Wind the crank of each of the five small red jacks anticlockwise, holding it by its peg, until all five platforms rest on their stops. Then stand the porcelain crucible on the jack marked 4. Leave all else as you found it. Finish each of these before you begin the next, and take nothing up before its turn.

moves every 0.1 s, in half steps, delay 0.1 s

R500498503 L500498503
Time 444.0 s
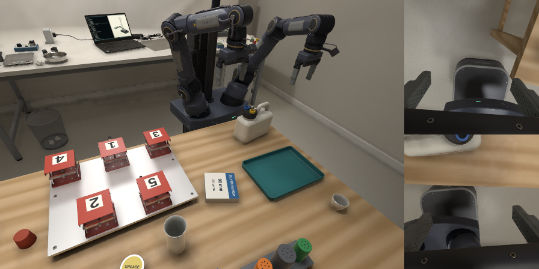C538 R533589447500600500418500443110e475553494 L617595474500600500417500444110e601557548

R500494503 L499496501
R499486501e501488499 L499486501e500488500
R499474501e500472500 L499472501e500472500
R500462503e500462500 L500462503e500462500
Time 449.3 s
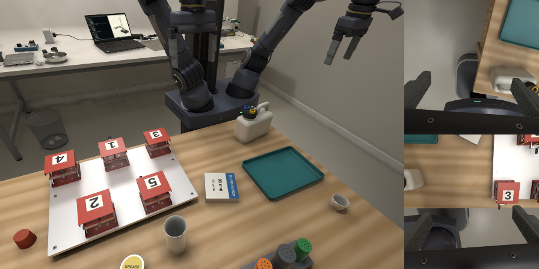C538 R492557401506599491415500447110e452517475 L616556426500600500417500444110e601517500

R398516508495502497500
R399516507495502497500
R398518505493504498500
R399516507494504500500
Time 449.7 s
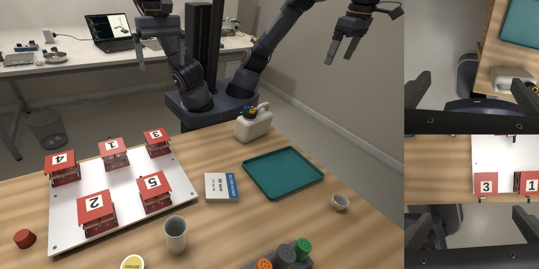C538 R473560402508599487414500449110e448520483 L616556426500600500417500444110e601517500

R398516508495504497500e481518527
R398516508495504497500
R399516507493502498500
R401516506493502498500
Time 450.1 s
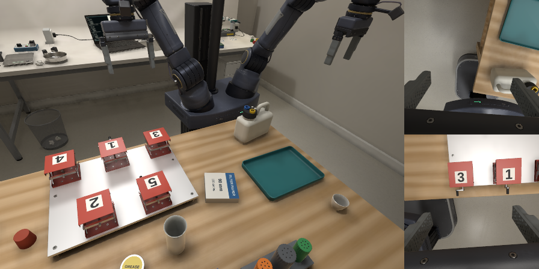C538 R447565403510598482413501451110e444525490 L616555426500600500417500444110e601517500

R402516507494504500500
R400516508494504500500
R409516506493504498500
R425512506495504497500e476518494
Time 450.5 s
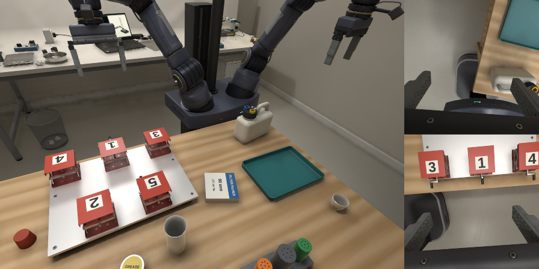C538 R425569404512597478412500453110e440527490 L616555426500600500417500444110e601517500

R457506503
R486500502499500501500
hold
hold
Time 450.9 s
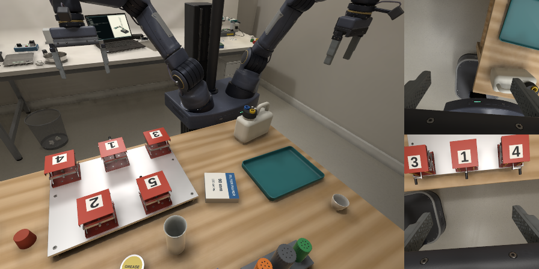C538 R417571404513596476411500454110e438529490 L616555426500600500417500444110e601517500

hold
hold
R503496503
hold
hold
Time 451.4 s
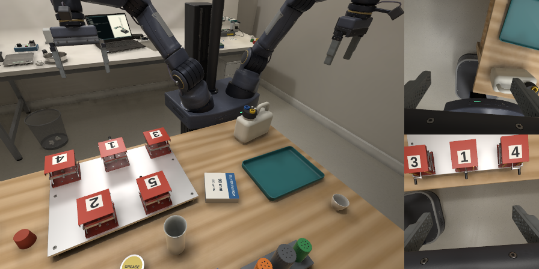C538 R417570404513596476411500454110e438529490 L616555426500600500417500444110e601517500

R501498501
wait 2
R522514504500500500460
R545532505500500500460
R563548508500500500460
R575558509500500500460
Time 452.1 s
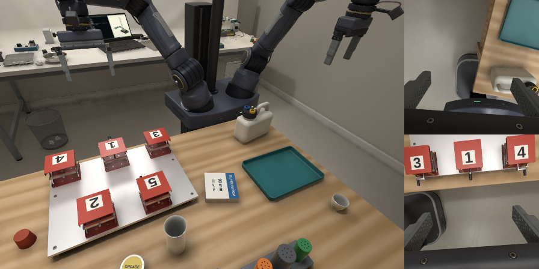C538 R424575405512596476411500454101e439529494 L616555426500600500417500444110e601517500

R583562509499500499460
R583562509499500499460
R583564509500500500460
R582564508500498500500e502500506
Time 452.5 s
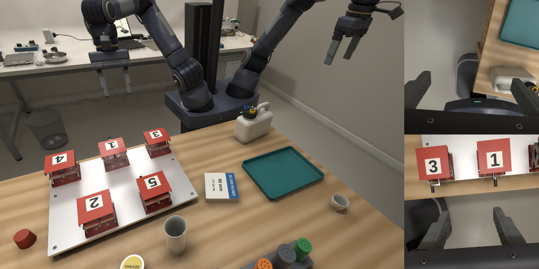C538 R442590406512596476411500454044e442529499 L616555426500600500417500444110e601517500

R579566507e499500499
R575570509
R569576508
R559580506
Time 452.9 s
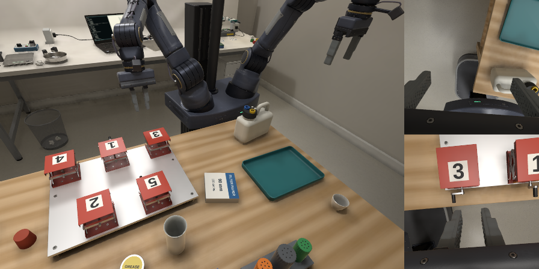C538 R459605408512596476411500454025e443527496 L616555426500600500417500444110e601517500

R537580505
R514570504
R504556502
R501536501
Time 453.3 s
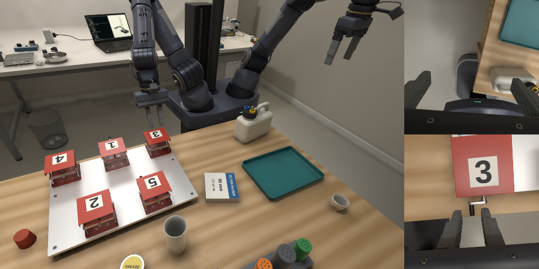C538 R465622408513596476411500454025e445522486 L616555426500600500417500444110e601517500

R500516503
hold
hold
R499498501
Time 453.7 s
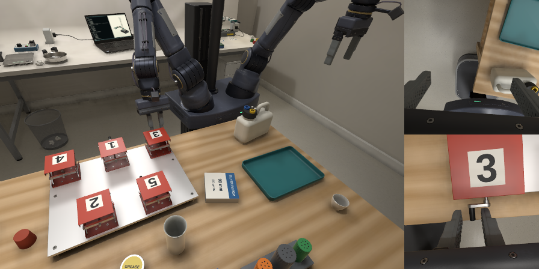C538 R466626408513596476411500453025e446522484 L616555426500600500417500444110e601517500

R499500501500500500482
hold
hold
hold
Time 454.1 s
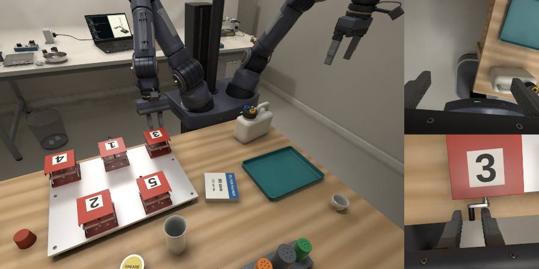C538 R465626408513596476411500453025e446522484 L616555426500600500417500444110e601517500

hold
hold
hold
R500510503
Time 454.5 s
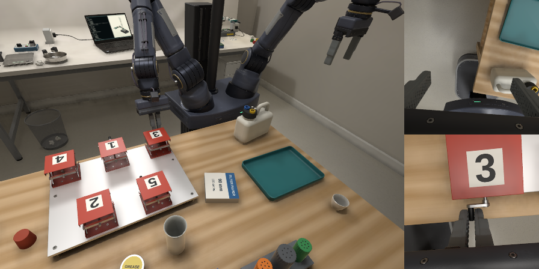C538 R465626408513596476411500453008e446522484 L616555426500600500417500444110e601517500

R497522503500500500497
R486526496500500500506
R475524490
R464512484
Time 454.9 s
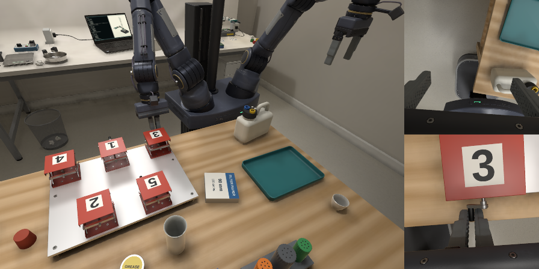C538 R464630408513596475412500453007e446521480 L617556426500600500417500444110e601517500

R456500480
R457486479
R468478485
R483472493
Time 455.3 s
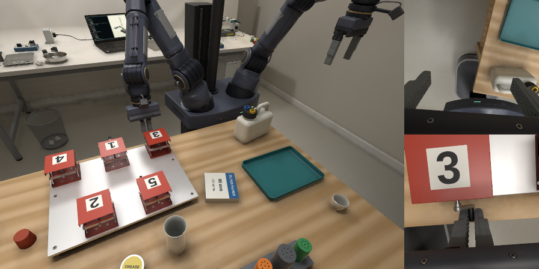C538 R457629404514596476412501453008e444522477 L616555426500600500417500444110e601517500

R493470498e496506528
R505470506
R519472512
R532482517
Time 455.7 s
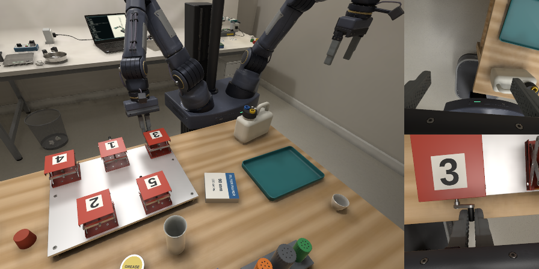C538 R458623404512596475411499454008e444523483 L616555426500600500417500444110e601517500

R540496524
R543510524
R536520522
R519524512
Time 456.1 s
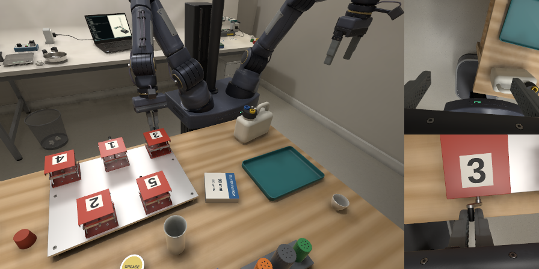C538 R465624408512596475411499454008e446522485 L616556426500600500417500444110e601517500

R509528508
R496528501
R483526493
R470518487
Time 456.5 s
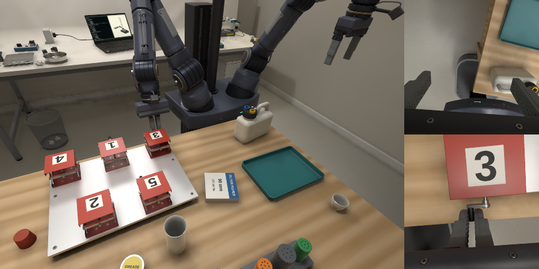C538 R465629408513596475412500453008e447521481 L617556426500600500417500444110e601517500

R459506481
R453494477
R459482481
R475476490
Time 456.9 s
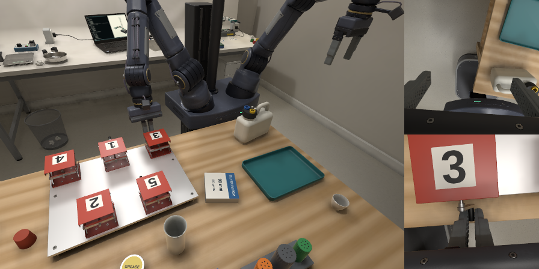C538 R457630404513596476412501453008e444522476 L616555426500600500417500444110e601517500

R486474494
R499470501
R508468506
R519474512
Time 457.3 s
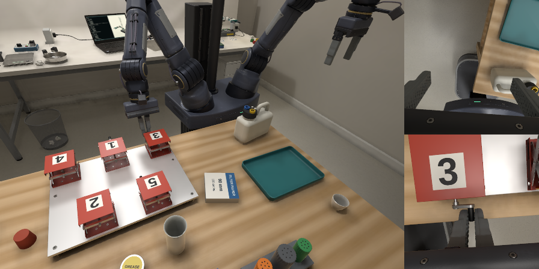C538 R457625404513596476412500453008e445522481 L616555426500600500417500444110e601517500

R526482514
R526490514
R522500513
R514502509
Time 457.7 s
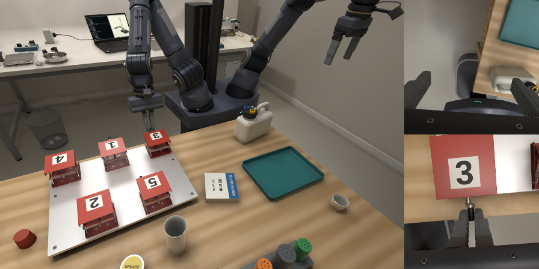C538 R460622406512596475411499454008e446522485 L616555426500600500417500444110e601517500

hold
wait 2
R508502506500500497518
hold
hold
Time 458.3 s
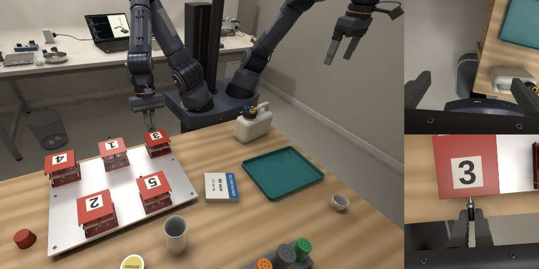C538 R461622406512596474411499454008e446522485 L616555426500600500417500444110e601517500

hold
R504500504501500499500
R500500503
R499488501
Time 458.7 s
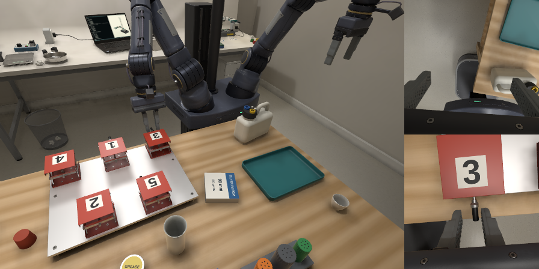C538 R462623407513596475411500454026e446522485 L617556426500600500417500444110e601517500

R500468500
R490458498
R474462489
R452472476e485508495
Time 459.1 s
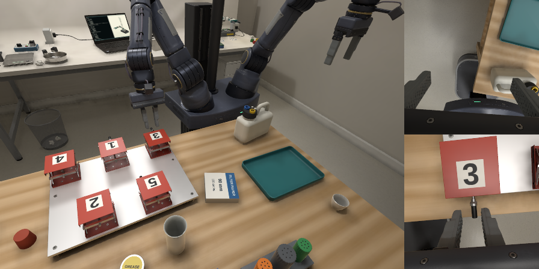C538 R460616406513596476411500454026e445524489 L616555426500600500417500444110e601517500

R430484466e482506476
R416492460e481504463
R415498458e480506456
R417502458e477510456
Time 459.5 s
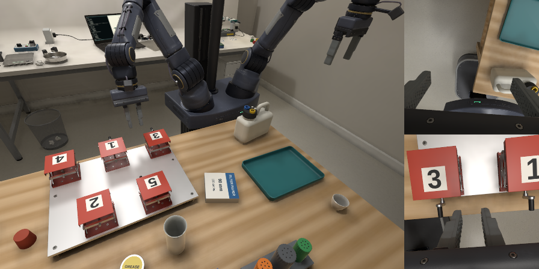C538 R447613399513596476411501454026e442525484 L616555426500600500417500444110e601517500

R420506461e473516457
R439516471
R464528484
R485532495
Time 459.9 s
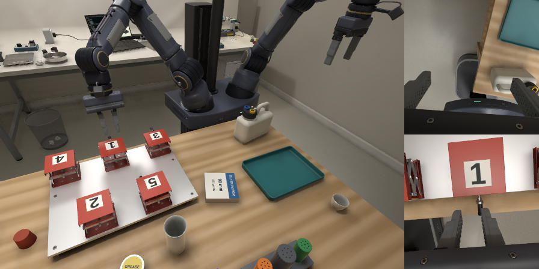C538 R430616390514596476411501454026e434529474 L616555426500600500417500444110e601517500

R494530500
R500522503
hold
hold
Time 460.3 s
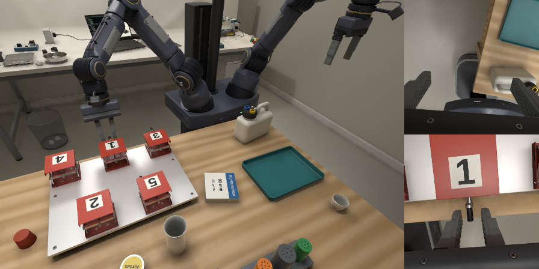C538 R428622389513596476411500454026e432531473 L616555426500600500417500444110e601517500

hold
R501498501500500500482
hold
hold
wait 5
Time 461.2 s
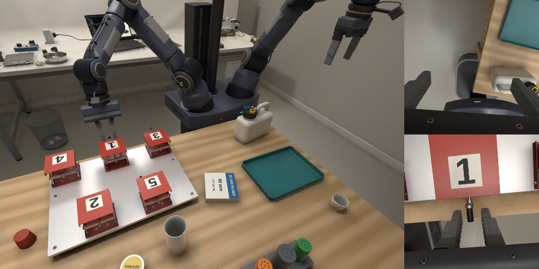C538 R429622389513596476411500454025e432531472 L616555426500600500417500444110e601517500

hold
hold
R508498506
R522500513499500501497
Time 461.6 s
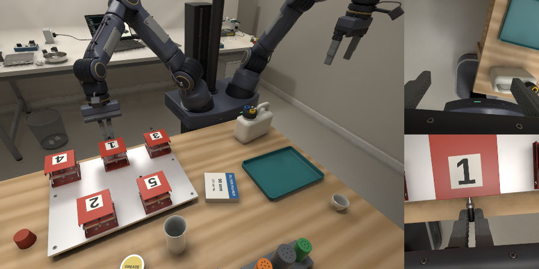C538 R429622389513596476411500454008e433531473 L616555426500600500417500444110e601517500

R532504517500500500506
R533512519
R523522514
R512528508
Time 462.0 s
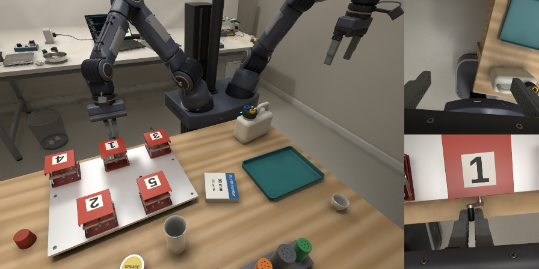C538 R432624391511596475411498454007e435529474 L616555426500600500417500444110e601517500

R499530501
R483528493
R471520486
R460506482
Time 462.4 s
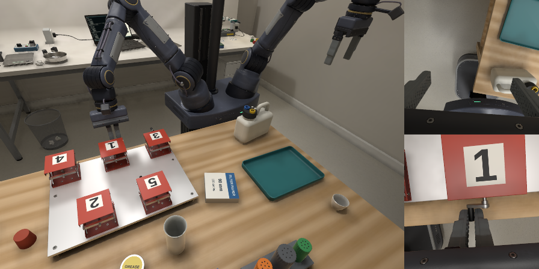C538 R433630391514596476412501453008e431532471 L617556426500600500417500444110e601517500

R456490478
R463480482
R478476490
R489470497
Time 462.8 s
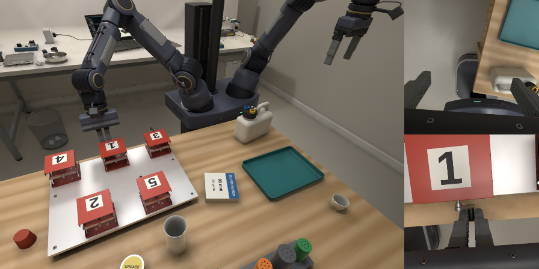C538 R425629387514596477412501453008e428536469 L616555426500600500417500444110e601517500

R501468501
R514468509
R527476516
R540488524
